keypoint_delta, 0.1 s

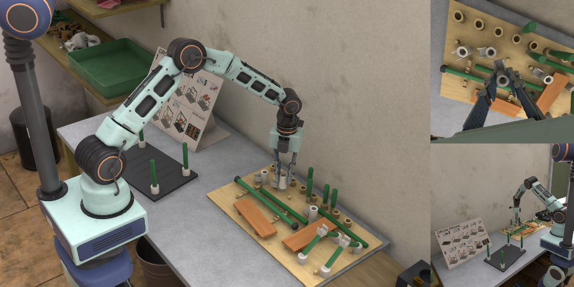R 211 1054 1372, 1 100 0, 94 -1 -35, 25. Base. Camera 2012, -1 56 83, 100 1 0

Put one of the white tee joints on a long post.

R464472524523500492474500504 B500500500
